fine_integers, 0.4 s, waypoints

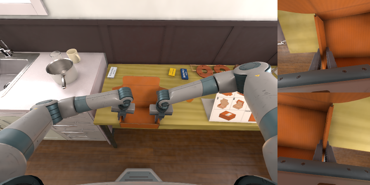R 486 -125 826, 0 2 -100, -1 -100 -2, 9. L 493 116 843, 1 19 -98, -1 -98 -19, 18. Base. Head 0 52. Camera 130 1 1586, 61 0 -79, 0 -100 0
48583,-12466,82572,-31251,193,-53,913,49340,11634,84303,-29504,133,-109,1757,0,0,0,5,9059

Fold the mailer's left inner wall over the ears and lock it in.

48412,-12368,82052,-31255,60,14,659,49357,11518,83203,-29292,130,-92,1109,10,-12,-7,8,9058
